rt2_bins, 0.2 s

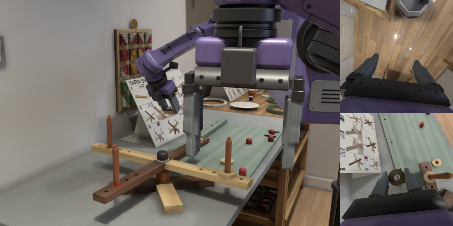R 435 -382 193, -28 -51 -82, -88 48 0, 44. L 260 500 354, 0 0 -100, -98 21 0, 94. Base. Camera 295 887 490, 11 -96 -24, -99 -11 0

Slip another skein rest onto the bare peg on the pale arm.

0 157 153 136 127 129 151 163 128 128 128 128 128 128 0 128 128 128
